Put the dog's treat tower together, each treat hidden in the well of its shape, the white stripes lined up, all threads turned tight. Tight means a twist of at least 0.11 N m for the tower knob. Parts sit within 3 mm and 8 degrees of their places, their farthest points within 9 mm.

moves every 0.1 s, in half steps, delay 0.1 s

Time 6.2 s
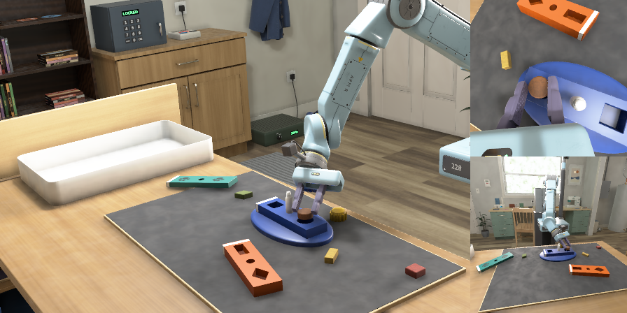C518 R524637566465561429411501545032e587540620

R500504502
R498508502
R498512502
R500514500
R500512500
R500508500
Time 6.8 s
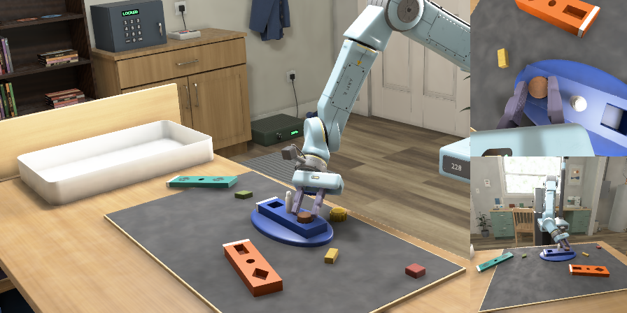C518 R524640567465561429411501545032e586542620

hold
R500502500500500500503
hold
hold
hold
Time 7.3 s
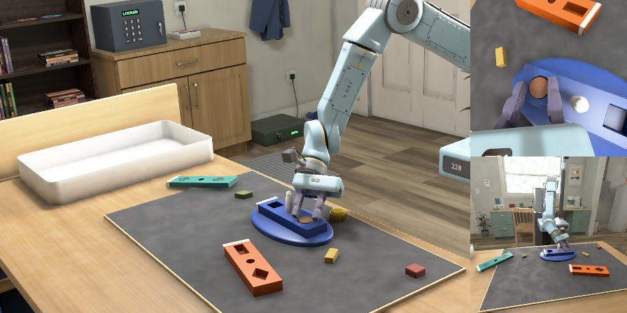C518 R524641567465561429411501545035e586542619

hold
hold
R502490498502500496500
R506482494506500492500
R519480485511502485500
